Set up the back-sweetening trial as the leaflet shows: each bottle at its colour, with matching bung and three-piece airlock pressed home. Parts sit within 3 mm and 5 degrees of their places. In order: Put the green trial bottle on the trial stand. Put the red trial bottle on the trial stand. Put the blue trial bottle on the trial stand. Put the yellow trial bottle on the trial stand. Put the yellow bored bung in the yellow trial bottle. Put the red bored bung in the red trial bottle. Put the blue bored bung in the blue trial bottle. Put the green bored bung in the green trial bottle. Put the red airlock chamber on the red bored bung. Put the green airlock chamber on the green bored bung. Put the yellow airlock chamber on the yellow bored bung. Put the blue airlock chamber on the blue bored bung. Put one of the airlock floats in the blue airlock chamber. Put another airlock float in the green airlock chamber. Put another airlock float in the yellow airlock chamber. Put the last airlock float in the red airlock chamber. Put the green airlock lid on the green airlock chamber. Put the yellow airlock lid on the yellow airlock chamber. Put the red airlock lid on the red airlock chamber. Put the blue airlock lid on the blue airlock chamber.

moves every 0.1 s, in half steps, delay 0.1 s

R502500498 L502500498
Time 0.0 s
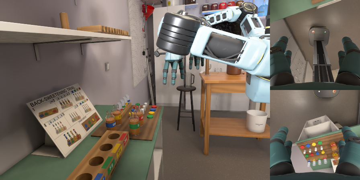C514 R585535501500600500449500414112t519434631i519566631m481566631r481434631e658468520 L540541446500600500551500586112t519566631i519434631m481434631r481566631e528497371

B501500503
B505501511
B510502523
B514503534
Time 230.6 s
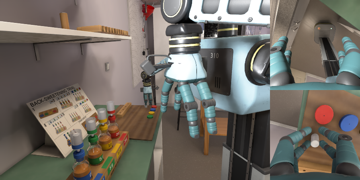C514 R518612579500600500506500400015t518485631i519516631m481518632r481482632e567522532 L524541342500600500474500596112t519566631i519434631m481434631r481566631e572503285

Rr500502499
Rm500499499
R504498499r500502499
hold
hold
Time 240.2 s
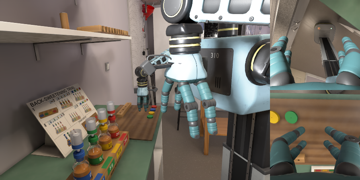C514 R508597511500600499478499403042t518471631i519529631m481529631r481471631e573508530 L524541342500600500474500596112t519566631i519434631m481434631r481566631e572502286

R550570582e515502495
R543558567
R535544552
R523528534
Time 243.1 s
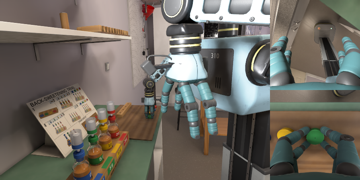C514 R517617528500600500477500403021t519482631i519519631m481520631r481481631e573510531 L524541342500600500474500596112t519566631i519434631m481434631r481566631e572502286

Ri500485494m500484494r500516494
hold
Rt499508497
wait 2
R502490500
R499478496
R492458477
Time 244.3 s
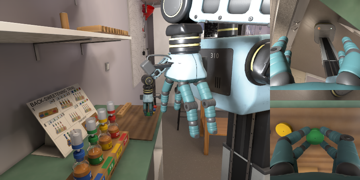C514 R515609522500600500477500403018t519483630i519518630m481519631r481481631e575508530 L524540342500600500474500596112t519566631i519434631m481434631r481566631e572502286

R449422386e461510510
R449422384500496502500e447516512
R449422384498496502500e435522513
R449422384499494504500e420528509
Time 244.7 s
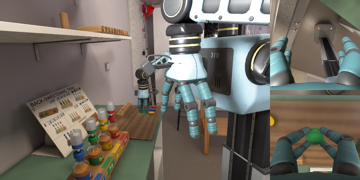C514 R506597504499600501478500403018t519483630i519518630m481519631r481481631e570510531 L524541342500600500474500596112t519566631i519434631m481434631r481566631e572502286

R449420384499494504500e405530506
R449418386501494504500e394528502
R450414387501492506500
R450414387500490508500t499507498
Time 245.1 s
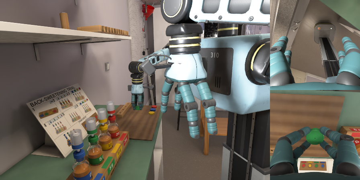C514 R497584485497600501480500402018t519483630i519518630m481519630r481481631e556514533 L524541342500600500474500596112t519566631i519434631m481434631r481566631e572502286

R448412388500488508500
R448414388500486510500
R445418386500484510500
R443426383500482512500e367500434 Le498500500
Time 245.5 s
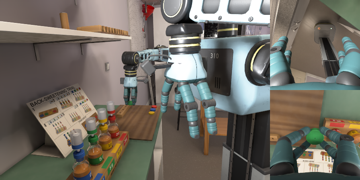C514 R488570467493600501486500401019t519483630i519518630m481519630r481481631e536518529 L524541342500600500474500596112t519566631i519434631m481434631r481566631e572502286

R440436379499480515500
R437450376499480515500
R435460372499482515500
R434468370498484513500m501484494
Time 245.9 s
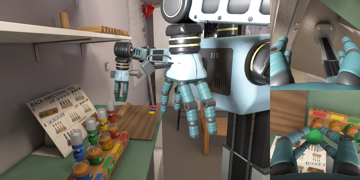C514 R478559448486599501497500400019t519483630i519518630m481519630r481481631e515518518 L523541342500600500474500596112t519566631i519434631m481434631r481566631e572502286

R434476368498486513500m501484494
R434484368m501484494
R438492367499492506500m501484494
R445502372i501486494m501484494r501517493
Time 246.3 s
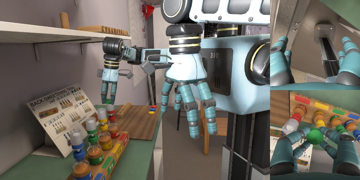C514 R467555427481598499505500400019t519483630i519518630m481519630r481481631e499517499 L523541342500600500474500596112t519566631i519434631m481434631r481566631e572502285

R451510381
R460514400
R470514420
R482510448
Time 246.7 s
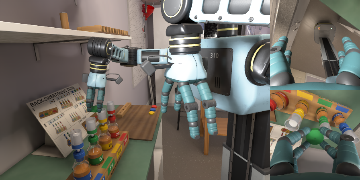C514 R458556408481598500507501400019t519483630i519517630m481519630r481481631e491516480 L523541341500600500474500596112t519566631i519434631m481434631r481566631e573502285

hold
hold
R502502500498500502500
R502500502
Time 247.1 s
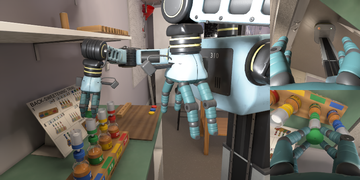C514 R455557401480598499507500400019t519483630i519517630m481519630r481481631e490517473 L524541341500600500474500596112t519566631i519434631m481434631r481566631e573502285

hold
R502500502498500502500
R507504503
R511508504499500504500
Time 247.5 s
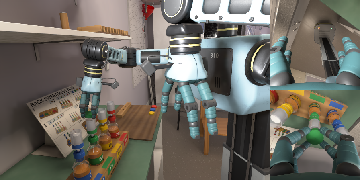C514 R455557401479598498507500400019t519483630i519517630m481519630r481481631e490517474 L524541341500600500474500596112t519566631i519434631m481434631r481566631e573502285

R511510504e501496506
R509512502500500502500e501498504
R502510502
R498508500
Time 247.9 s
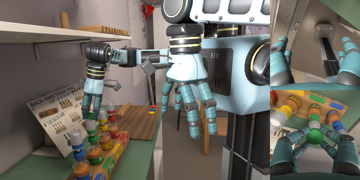C514 R456559401477597498507500400019t519483630i519517630m481519630r481481631e490517475 L524541341500600500474500596112t519566631i519434631m481434631r481566631e573502285

R494506501
R496504501500500498500i501486495m501484494r501517493
R498504502500500492500
R498504502501500482500
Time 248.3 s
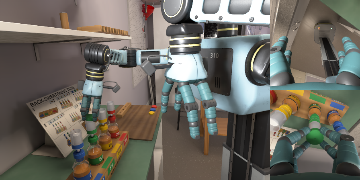C514 R455560401478598499507500400019t519483630i519517630m481519630r481481631e490517474 L524541341500600500474500596112t519566631i519434631m481434631r481566631e573502285

R496504501501500473500
R496506501502500469500i501486495m501484494r501517493
R496508501501500473500i501486495m501484494r501517493
R498508500501500482500t499507498i501486495m501484494r501517493
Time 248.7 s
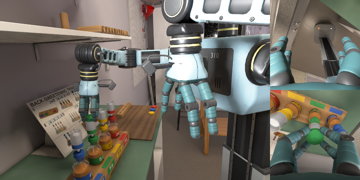C514 R455561401492600500507500400018t519483630i519517630m481519630r481481630e489517471 L524541341500600500474500596112t519566631i519434631m481434631r481566631e573502285

R500508502i501486495m501484494r501517494
Ri501486495m501484494r501516494
R502498502i501486494m501484494r501516494
R500498502i501486494m501484494r501516494
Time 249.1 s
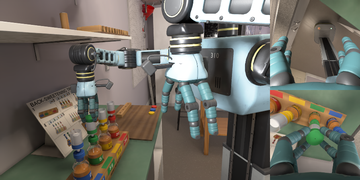C514 R455562401498600500507500400018t519483630i519518630m481519630r481482630e489518469 L524541341500600500474500596112t519566631i519434631m481434631r481566631e573502285

Ri501486494m501484494r501516494
Ri501486495m501484494r501516494
Ri501486495m501484494r501516494
Ri501486495m501484494r501516494
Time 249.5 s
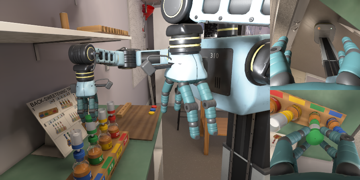C514 R455561401498600500507500400018t519483630i519518630m481519630r481482630e489518469 L524541341500600500474500596112t519566631i519434631m481434631r481566631e573502285

R502500502i501486495m501484494r501516494
R502498502i501486495m501484494r501516494
R502492502i501486495m501484494r501516494
R502488502497500507500i501486495m501484494r501516494
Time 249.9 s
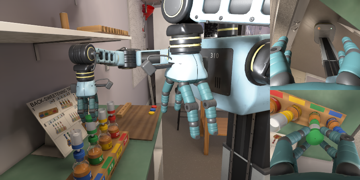C514 R455561401498600500507500400019t519483630i519518630m481519630r481482630e489518469 L524541341500600500474500596112t519566631i519434631m481434631r481566631e573502285

R503486504491498516500i501486495m501484494r501516494
R505486505485498525500i501486495m501484494r501516494
R505486505481498530500i501486495m501484494r501516494
R505488505485498525500i502486495m502484494r501516494
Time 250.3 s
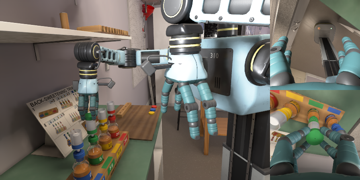C514 R455559401489599495508495400019t519483630i519518630m481519630r481482630e490517473 L524541341500600500474500596112t519566631i519434631m481434631r481566631e573502285

Ri502486495m502484494r502516494
R502496502495500507500i502486495m502484494r502516494
Ri502486495m502484494r502516494
Ri502486495m502484494r502516494
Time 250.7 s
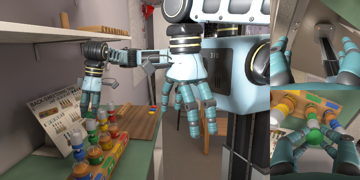C514 R455558401480597489509491401019t519483630i519518630m481519630r481482630e490518478 L524541342500600500474500596112t519566631i519434631m481434631r481566631e573502285

Ri502486495m502484494r502516494
Ri502486495m502484494r502516494
Ri502486495m502484494r502516494
R503498506i502486495m502484494r502516494
R503498506i502486495m502484494r502516494
R503498506i502486494m502484493r502516494
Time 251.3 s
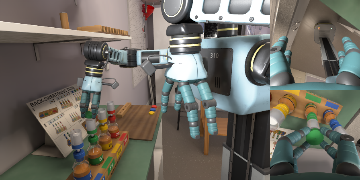C514 R455558401480597489509491401019t519483630i519518630m481519630r481482630e491518479 L524541341500600500474500596112t519566631i519434631m481434631r481566631e573502285

Ri502486494m502484493r502516494
Ri502486494m502484494r502516494
Ri502486495m502485494r502516494
Ri502486495m502485494r502516494
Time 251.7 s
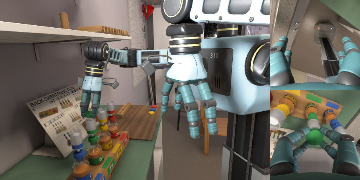C514 R455558401480597489509491401018t519483630i519517630m481518630r481482630e491518479 L524541341500600500474500596112t519566631i519434631m481434631r481566631e573502285

R502500502i502486495m502485494r502517494
R506502501502500500500i502486495m502485494r502517494
R508506500i502486495m502485494r502517494
R510508500504500499500i502486495m502485494r502517493
R508512500i502486495m502485494r502517493
R506512501i502486495m502485494r502517493
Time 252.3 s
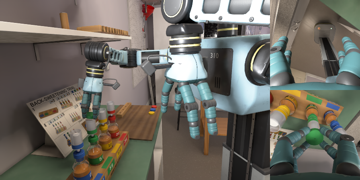C514 R456559401480598490509492401018t519483630i519517630m481518630r481481630e491518479 L524541341500600500474500596112t519566631i519434631m481434631r481566631e573502285

R500510502i502486495m502485495r502517494
R496506503i502486495m502485495r502517494
R494504503i502486495m502485495r502517494
R496504501499500496500i502486495m502485494r502517494
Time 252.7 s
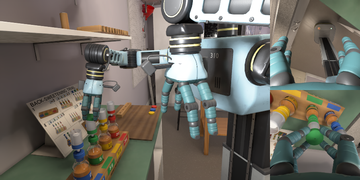C514 R456561401480598491509493401018t519483630i519517630m481519630r481481630e490519478 L524541341500600500474500596112t519566631i519434631m481434631r481566631e573502285

R498504500501500485500i502486495m502484494r502517494
R498504500501500475500i502486494m502484494r502517493
R498504500502500469500i502486494m502485494r502517493
R498504500503500471500i502486495m502485494r502517493
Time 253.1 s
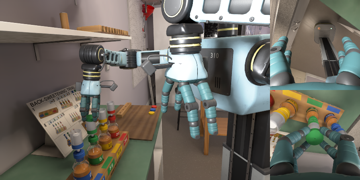C514 R455562401489599492508492401018t519483630i519517630m481518630r481482630e490519477 L524541341500600500474500596112t519566631i519434631m481434631r481566631e573502285

R500506502502500479500i502486495m502485494r502517493
R500506502i502487495m502485494r502517493
Ri502486495m502485494r502517493
Ri502486495m502485494r502517493
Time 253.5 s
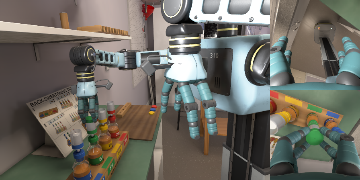C514 R455563401500600493507493401018t519483630i519517630m481518630r481482630e490520473 L524541341500600500474500596112t519566631i519434631m481434631r481566631e573502285

Ri502486495m502485494r502517493
Ri502486495m502485494r502517493
Ri502486495m502485494r502517493
Ri502486495m502485494r502517493
R502504502i502486495m502485495r502517494
R502508502i502486495m502485495r502517494
R502514502i502486495m502485494r502517493
R502518502i502486495m502485494r502517493
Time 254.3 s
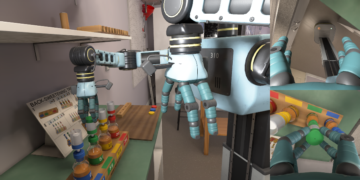C514 R455563401500600493507493401018t519483630i519517630m481518630r481482630e490520473 L524541341500600500474500596112t519566631i519434631m481434631r481566631e573502285

R500518502i502486494m502485494r502517493
R500516502t499506498i502487495m502485494r502515494
R500510502t500502500i501494498m501493498r501507498
R500502502t500499500i500501500m500501500r500499500
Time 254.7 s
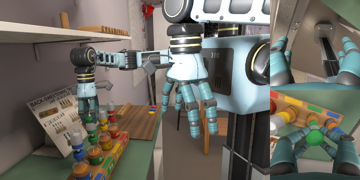C514 R455564401500600493507493401017t519484630i519517630m481519630r481483629e490520473 L524541342500600500474500596112t519566631i519434631m481434631r481566631e573502285

R500498502t500497500i500502500m500502500r500497500
Rt500495500i500504500m500504500r500496501
R502498502t500488501i500511501m500511500r500489501
Rt500486501i500513501m500512501r500487501
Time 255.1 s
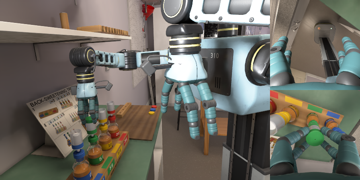C514 R455564401501600493507493401024t519480630i519520630m481521630r481479630e490520473 L523541341500600500474500596112t519566631i519434631m481434631r481566631e573502285

Rt500491501i500509501m500507501r500491501
Rt500497500r500496500
Ri500501500
hold
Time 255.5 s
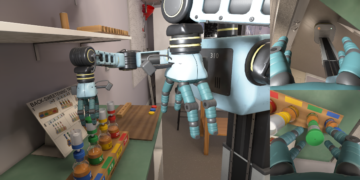C514 R455563401500600493507493401047t519468631i519531631m481531631r481469631e490520473 L524541341500600500474500596112t519566631i519434631m481434631r481566631e573502285

hold
R502490502m500501500
R505480505
R515468526
R528462552m500499500
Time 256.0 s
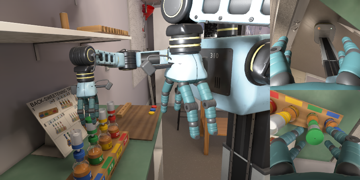C514 R455562401500600493507493401046t519469631i519531631m481531631r481469631e490520473 L524541341500600500474500596112t519566631i519434631m481434631r481566631e573502285

R545462583500502500500t500506499i500491498m500490498r500509499
R557466607t500502500i500498500m500498500r500502500
R565474624500504498500t500508499i500487498m500487497r500513498
R568484631502504498500t500499501i500502501m500503501r500498501
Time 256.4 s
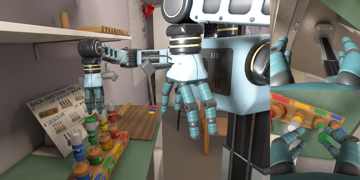C514 R461556412499600492506492401039t519472630i519527630m481527630r481473630e492518484 L524541341500600500474500596112t519566631i519434631m481434631r481566631e573502285

R571496635504506497500
R571510635504508497500m500506501
R568526631504510497500
R566542630506510497500
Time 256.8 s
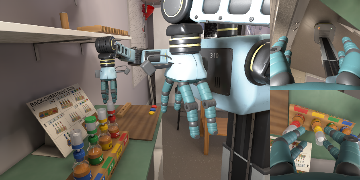C514 R471555433499600492503492400040t519472631i519527631m481528631r481472631e502519505 L524541342500600500474500596112t519566631i519434631m481434631r481566631e573502285

R563556626506512497500
R560566623506514497500
R558572621506516497500
R558572619506516497500
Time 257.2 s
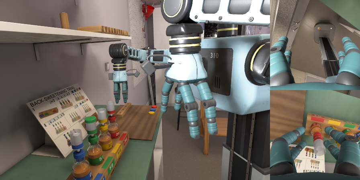C514 R481563454499600494497494400041t519471631i519528631m481529631r481471631e521519522 L524541342500600500474500596112t519566631i519434631m481434631r481566631e573502285

R558570619506516499500
R558568621506514499500
R558564623506514499500e633470525
R558562623504512499500e629470512
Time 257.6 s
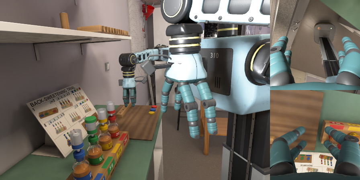C514 R490575473499600497488496401041t519471631i519528631m481529631r481471631e543516531 L524541342500600500474500596112t519566631i519434631m481434631r481566631e573502285

R560558623504512499500e620472501
R560558623504512499500
R558558623504510499500
R559560625504508499500
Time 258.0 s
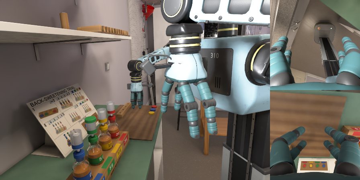C514 R499585494499600498481498402041t519471631i519528631m481529631r481471631e563511532 L524540342500600500474500596112t519566631i519434631m481434631r481566631e572502285

R559560625504506499500e568478483
R559560625e554486483
R558562623e544492487
R558562621e531496490
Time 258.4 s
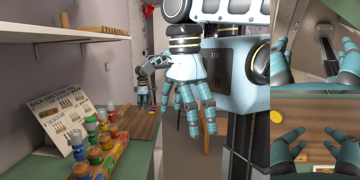C514 R508596514500600499477499403041t519471631i519528631m481529631r481471631e575507530 L524541342500600500474500596112t519566631i519434631m481434631r481566631e572502285

R555560614e519502494
R551556606e510508498
R545550593
R538542578
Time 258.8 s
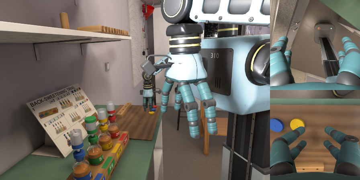C514 R517606533500600499477499403041t519471631i519528631m481529631r481471631e579507528 L524541342500600500474500596112t519566631i519434631m481434631r481566631e572502286

R524528550
R513512526
hold
hold
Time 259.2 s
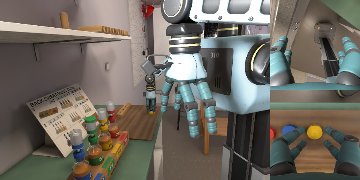C514 R521612543500600499477499403041t519471631i519528631m481529631r481471631e579508529 L524540342500600500474500596112t519566631i519434631m481434631r481566631e572502285

hold
hold
R502500500
R502502500
R502516500
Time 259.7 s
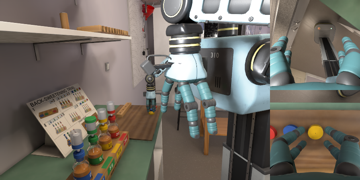C514 R522612544500600500477500403041t519471631i519528631m481529631r481471631e579508529 L524541342500600500474500596112t519566631i519434631m481434631r481566631e572502285

R500530498
R500534498
R500530500
R502518500
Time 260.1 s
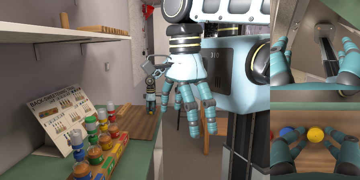C514 R521616544500600500477500403041t519471631i519528631m481529631r481471631e577509530 L524541342500600500474500596112t519566631i519434631m481434631r481566631e572502285

R502508500
Rt500506500i500494500m500494500r500506500
Rt500512500i500488500m500488500r500512500
Rt500512500m500488500r500512500
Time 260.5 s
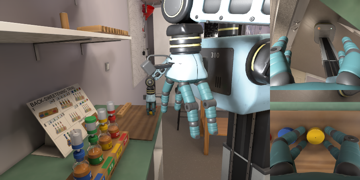C514 R521617544500600500477500403038t519473631i519527631m481526631r481473631e575510530 L524541341500600500474500596112t519566631i519434631m481434631r481566631e572502285

Rt500511500i500488500m500489500r500512500
Rt500503498i500494498m500495498r500506498
Rt500507496i500488495m500489495r500512495
Rt500511495i500482492m500483492r500517492
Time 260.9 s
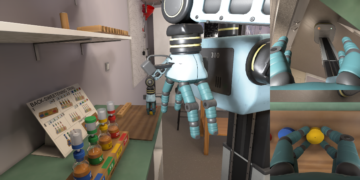C514 R521617544500600500477500403023t519481631i519520631m481519631r481481631e576510530 L524541341500600500474500596112t519566631i519434631m481434631r481566631e572502285

Ri500484493
Rt499509497i500485495r500515494
Rm500485495
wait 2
R502490500
